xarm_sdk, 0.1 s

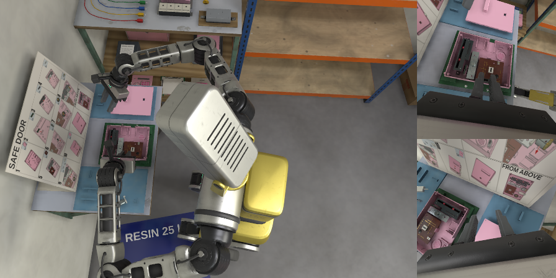R 547 -248 74, 40 43 -81, 74 -67 0, 41. L 420 -67 66, 9 -61 -79, -99 -15 0, 13. Base. Camera 79 231 1204, 4 -35 -94, -98 -20 3
right.set_servo_cartesian([547.0, -247.5, 73.6, 179.8, -36.0, 48.0])
right.set_gripper_position(315)
left.set_servo_cartesian([419.6, -67.4, 65.7, 179.7, -37.8, -80.9])
left.set_gripper_position(99)
base.move(0.0, 0.0, 0.0)

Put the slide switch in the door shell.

right.set_servo_cartesian([547.0, -247.5, 73.8, 179.8, -36.1, 48.0])
left.set_servo_cartesian([412.9, -118.5, 66.3, 179.9, -38.0, -80.9])
left.set_gripper_position(0)
